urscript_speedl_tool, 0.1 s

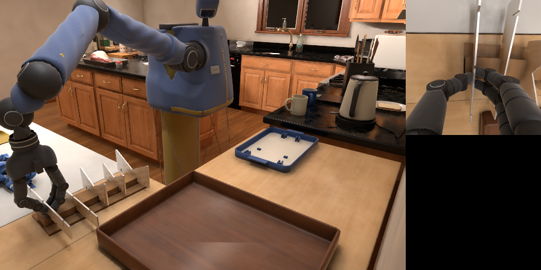R -414 473 645, 5 100 6, 67 -8 74, 0, tips 0 -10 176, 15 10 178, -15 10 177. Base. Camera 537, 0 38 92, 100 -1 0

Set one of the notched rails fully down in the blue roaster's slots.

speedl(in_tool([0.003, 0.017, -0.099, 0.00, 0.00, 0.00]), a=5)
rq_move(255)
set_thumb([0.000, 0.000, 0.000])
set_index([0.000, 0.000, 0.000])
set_middle([0.000, 0.000, 0.000])
set_base([0.000, 0.000, 0.00])
